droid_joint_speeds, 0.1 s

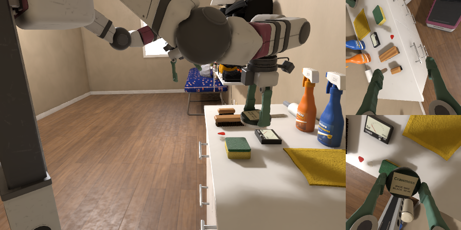R joints 11 47 83 -126 90 -148, 407 -366 144, 10 12 -99, -54 -82 -16, 76. L joints 50 1 62 38 -101 57, 555 63 204, -3 -51 -86, -57 71 -41, 100. Torso joints 937. Camera -143 -698 329, 60 75 -29, 77 -63 -4

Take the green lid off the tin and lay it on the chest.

[0.27, -0.32, 0.23, -0.08, 0.19, -0.04, 0.33, -0.05, -0.09, -0.03, 0.58, 0.25, 0.88, 0.00, 0.000]
